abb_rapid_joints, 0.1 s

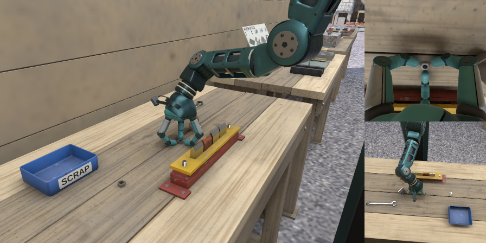R joints 37 10 69 41 -71 94, 411 -163 -2, 0 0 -100, -79 -61 0, 28, tips 0 -23 137, 20 11 136, -19 11 136. Torso joints 811. Base. Camera 301 563 389, 13 -91 -40, -99 -15 1
MoveAbsJ [36.9,9.8,68.7,41.0,-71.1,94.1], vmax, fine, tool0;
g_MoveTo 28.2;
Set_thumb [0.0,-22.6,136.6];
Set_index [19.6,11.3,136.5];
Set_middle [-19.1,11.0,136.1];
Set_torso [811.2];
Set_base [0.0,0.0,0.0];

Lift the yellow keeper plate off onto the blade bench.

MoveAbsJ [36.9,8.0,75.4,40.0,-74.8,97.5], vmax, fine, tool0;
g_MoveTo 46.9;
Set_thumb [0.0,-35.6,137.6];
Set_index [28.6,16.3,137.5];
Set_middle [-29.1,17.0,138.1];
Set_base [0.1,0.0,0.0];
